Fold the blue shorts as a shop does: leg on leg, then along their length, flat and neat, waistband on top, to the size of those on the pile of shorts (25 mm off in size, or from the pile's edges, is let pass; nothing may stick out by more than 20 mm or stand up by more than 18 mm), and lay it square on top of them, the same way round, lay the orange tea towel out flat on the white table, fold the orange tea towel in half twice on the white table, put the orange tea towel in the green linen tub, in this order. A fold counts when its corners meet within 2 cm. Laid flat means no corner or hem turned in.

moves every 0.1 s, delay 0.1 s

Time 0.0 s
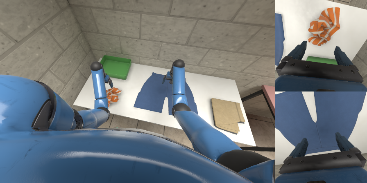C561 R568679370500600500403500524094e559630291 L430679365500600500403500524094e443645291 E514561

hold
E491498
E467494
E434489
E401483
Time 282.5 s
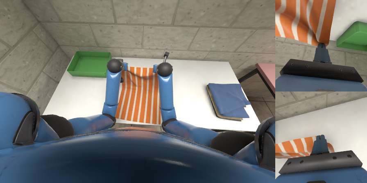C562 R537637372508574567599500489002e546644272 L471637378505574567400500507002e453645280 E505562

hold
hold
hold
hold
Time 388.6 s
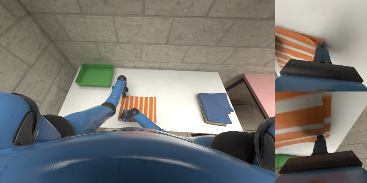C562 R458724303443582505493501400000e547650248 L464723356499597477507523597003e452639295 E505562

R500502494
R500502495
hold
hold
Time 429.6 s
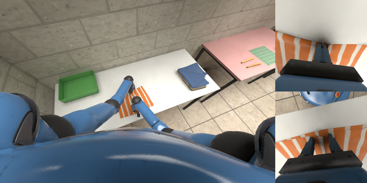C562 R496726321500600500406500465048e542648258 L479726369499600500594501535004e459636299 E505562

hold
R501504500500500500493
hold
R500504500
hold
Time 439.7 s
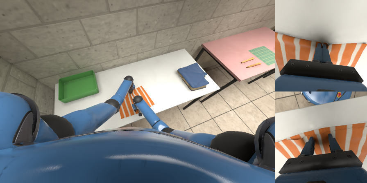C562 R499726323500600500407500463048e542648259 L479726369499600500594501535004e459636299 E505562

L500500501
hold
hold
hold
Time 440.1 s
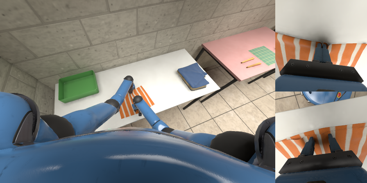C562 R499726322500600500407500463046e542648259 L479726369499600500594501535004e459636299 E505562

hold
R500504500500500501494
hold
R500505500500500500494
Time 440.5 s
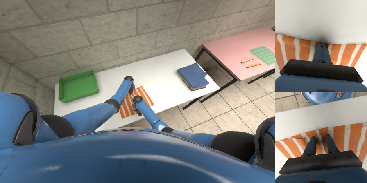C562 R499726323500600500407499463036e542648259 L479726369499600500594501535004e459636299 E505562

R500504501
R500504500500500500497
hold
R500504500
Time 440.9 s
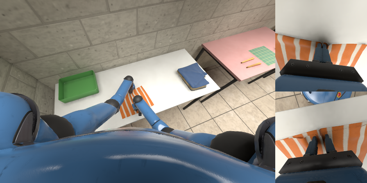C562 R499726323500600500407500463028e542648259 L479726369499600500594501535004e459636299 E505562

hold
hold
R500504500500500501494
R500503501
hold
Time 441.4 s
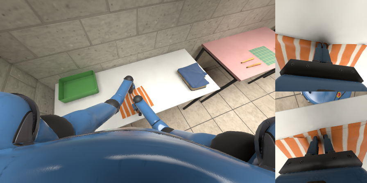C562 R498726323499600500407499463022e542648259 L479726369499600500594501535004e459636299 E505562

R500503500500500500500
R500503500500500500494
R500503501
hold
hold
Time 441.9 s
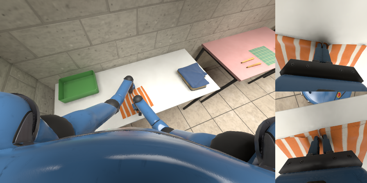C562 R498726323500600499407500463017e542648259 L479726369499600500594501535004e459636299 E505562

R500503501500500500492
R499502501500500500492
hold
R500503500
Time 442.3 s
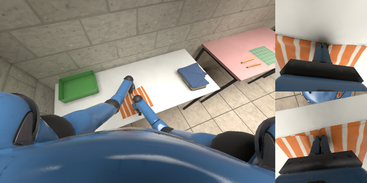C562 R498726323500600499407500463009e542648259 L479726369499600500594501535004e459636299 E505562

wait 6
R500504500
R500503500
hold
hold
hold
hold
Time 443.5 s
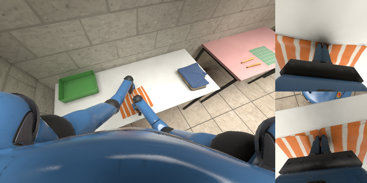C562 R498726323500600499407500463009e541648260 L479726369499600500594501535004e459636299 E505562

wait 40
R500503500500500500507
hold
R500502499
hold
hold
R501502499
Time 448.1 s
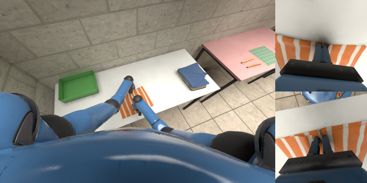C562 R498726323500600499407500463015e542648259 L479726369499600500594501535004e459636299 E505562

R501502498500500500492
R501501498500500500492
R501501498500500500492
R501502499
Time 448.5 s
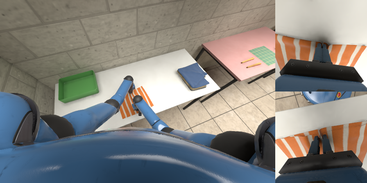C562 R499726323500600500407500463016e542648259 L479726369499600500594501535004e459636299 E505562

R500502499500500500494
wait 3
R501501500
hold
hold
R500502499
hold
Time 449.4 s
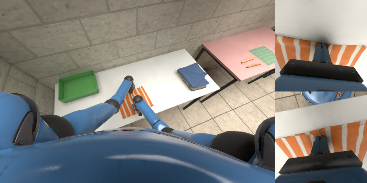C562 R499726323500600500407500463005e542648258 L479726369499600500594501535004e459636299 E505562

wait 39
R501502499
hold
hold
hold
R501495499 L500494500
R501489498 L500487500500499500500
R500482499 L500481500
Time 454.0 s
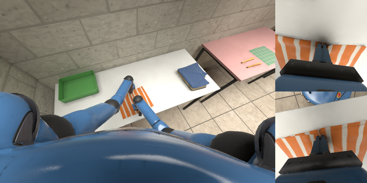C562 R499725322500600500407500463005e542648258 L479725369499600500594500535004e459637298 E505562

R500477499 L500477499500499500500
R500476499500499500500 L500476500500499500500
R500476500 L499477500499499500500
R500476500500499500500 L499476500499498500500
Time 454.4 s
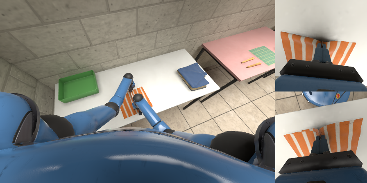C562 R499716322500600500407500462005e544649256 L479716369500600500593500537004e458639294 E505562

R500477500500498500500 L500476500500497500500
R501477501500497499500 L499477500500497500500
R502476501500497499500 L498476499500497500500
R502476501500497500500 L497476498500497500500
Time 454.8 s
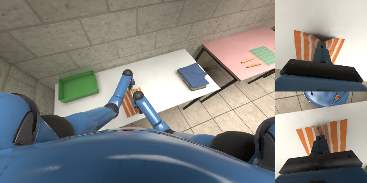C562 R499705322500600500409500459005e544649256 L479705369500600500592500540004e457640293 E505562

R503477501499497500500 L497477498500497500500
R503478501499497500500 L497479499500496500500
R503481502500497500500 L497481499499497500500
R503485502500497500500 L498485499499498500500
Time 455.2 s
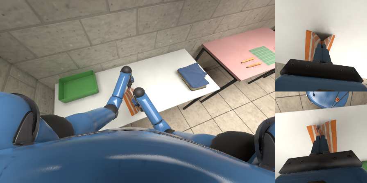C562 R500695323500600500411500455005e544648257 L478695369500600501589500545004e456640292 E505562

R502489501 L498488499500498500500
R501494500
hold
hold
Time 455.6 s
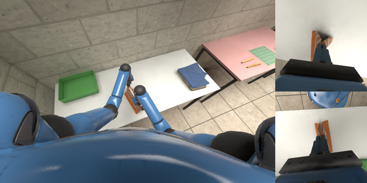C562 R501690323499600500412499453005e543648257 L477690368500600500588500547004e456640292 E505562

L500499500
hold
R500498500 L500498500
R500492500e500493500 L500493500e500493500
R500485499e500485500 L500485500e500484500
R500482499e500481499 L500482500e500481500
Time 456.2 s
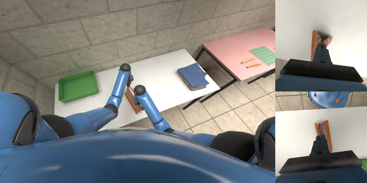C562 R501690323500600500412500453005e543648257 L477689368500600500588500547004e456640292 E505562

R500485499e500484499 L500485499e500484500
Re500491500 L500492499e500491500
R501498500
hold
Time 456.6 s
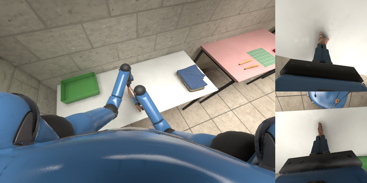C562 R501690323500600500412500453005e543648258 L477690368500600500588500547004e456640292 E505562

hold
hold
hold
hold
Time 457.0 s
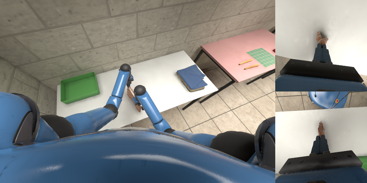C562 R501690323500600500412499453005e543648257 L477690368500600500588500547004e456640291 E505562

hold
hold
hold
hold
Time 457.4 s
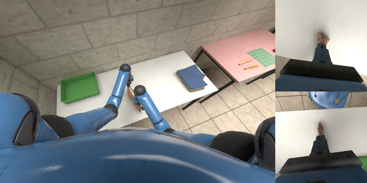C562 R501690323500600500412500453005e543648257 L477690368500600500588500547004e456640292 E505562

hold
hold
hold
hold
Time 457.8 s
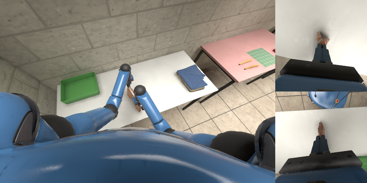C562 R501690323500600500412500453005e543648257 L477690368500600500588500547004e456640292 E505562

hold
hold
hold
hold
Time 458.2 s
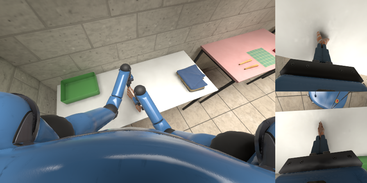C562 R501690323500600500412500453005e543648257 L477690368500600500588500547004e456640292 E505562

hold
hold
hold
hold
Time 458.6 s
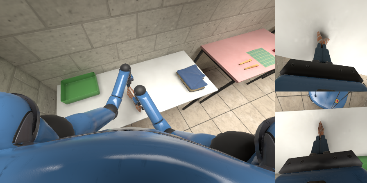C562 R501690323500600500412500453005e543648257 L477690368500600500588500547004e456640292 E505562

hold
B498502503
B493507511
B486514519
